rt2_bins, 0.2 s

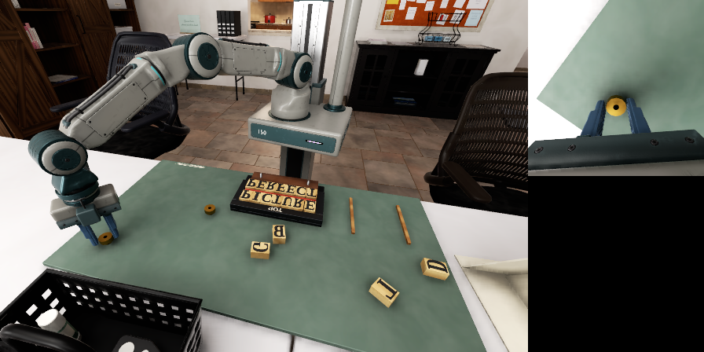R 727 -228 36, 0 0 -100, -84 55 0, 32. Base. Camera 927 263 476, -75 -32 -57, -40 92 1

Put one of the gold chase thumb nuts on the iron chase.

0 128 128 128 128 128 128 255 128 128 128
